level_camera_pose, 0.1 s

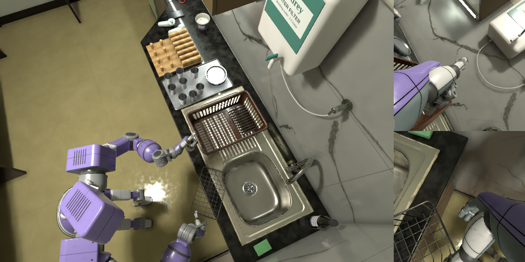R -17 1345 2, 2 75 66, 31 63 -72, 82, tips 15 -2 124, 21 95 126, 4 96 125, -12 96 122. L -3 1153 352, 97 -5 -23, -23 5 -97, 0, tips 65 -95 80, 22 -40 60, 5 -39 60, -12 -37 51. Base. Camera 2293, -2 94 35, 100 2 0
R496836251502575566531563428082t500500500i500500500m500500500r500500500 L499788338597495477477505403000t500500500i500500500m500500500r500500500 B500500500

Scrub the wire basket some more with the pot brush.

R496837250508574567516565426082i500501499 Lt499499500i500497497m500496496r500498498
